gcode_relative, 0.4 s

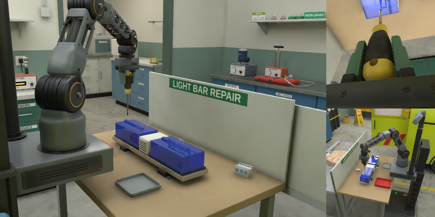R 451 292 298, 0 0 -100, -100 3 0, 33. Base. Camera -241 -951 513, 57 79 -23, 81 -58 2

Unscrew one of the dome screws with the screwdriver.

G91 G1 X21.7 Y-43.4 Z-8.1 A0.1 B0.0 C-30.8 S16.4
